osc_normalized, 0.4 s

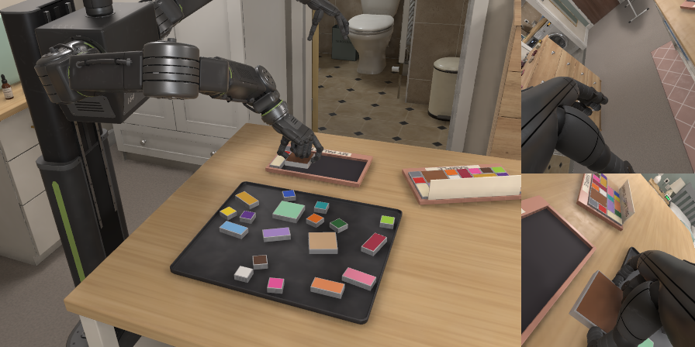R 529 -66 923, 0 0 -100, 99 -17 0, 34, tips 13 7 95, 13 71 95, 5 38 53, -8 36 47, -18 35 43. L 539 359 1091, 0 1 -100, -98 -20 0, 81, tips 13 10 103, 18 -89 104, 3 -90 105, -11 -90 102, -24 -88 86. Base. Camera 704 -1089 1496, -22 83 -50, 97 23 -5

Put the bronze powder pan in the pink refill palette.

[-0.065, 0.517, -0.102, -0.008, -0.008, -0.016, 0.53, 0.000, 0.000, 0.000, 0.000, 0.000, 0.000, 0.000, 0.000, 0.000, 0.000, 0.000, 0.000, 0.000, 0.000, 0.000, 0.000, 0.000, 0.000, 0.000, 0.000, 0.000, -1.00, 0.000, 0.000, 0.000, 0.000, 0.000, 0.000, 0.000, 0.000, 0.000, 0.000, 0.000, 0.000, 0.000, 0.000, 0.000, 0.000, 0.000, 0.000]
